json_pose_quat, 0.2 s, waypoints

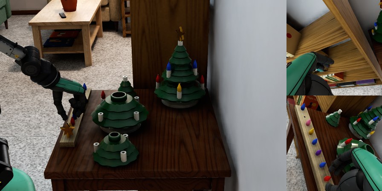R 346 -432 54, 1 -1 -100, 94 35 0, 23, tips 15 28 125, 23 66 126, 6 66 126, -10 41 66, -21 39 59. L 490 -84 323, 0 0 -100, -100 0 0, 96, tips 15 12 123, 21 -106 124, 4 -106 125, -13 -107 122, -28 -104 102. Camera 169 -1526 605, 31 85 -42, 93 -36 -3
{"right": {"position": [0.346, -0.432, 0.054], "rotation": [0.004, 0.571, 0.821, -0.001], "gripper": 0.023, "thumb": [0.015, 0.028, 0.125], "index": [0.023, 0.066, 0.126], "middle": [0.006, 0.066, 0.126], "ring": [-0.010, 0.041, 0.066], "little": [-0.021, 0.039, 0.059]}, "left": {"position": [0.490, -0.084, 0.323], "rotation": [0.000, 0.707, -0.707, 0.000], "gripper": 0.096, "thumb": [0.015, 0.012, 0.123], "index": [0.021, -0.106, 0.124], "middle": [0.004, -0.106, 0.125], "ring": [-0.013, -0.107, 0.122], "little": [-0.028, -0.104, 0.102]}}

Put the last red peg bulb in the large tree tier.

{"right": {"position": [0.346, -0.432, 0.036], "rotation": [0.004, 0.575, 0.818, 0.003], "index": [0.024, 0.066, 0.126], "middle": [0.006, 0.067, 0.126]}}
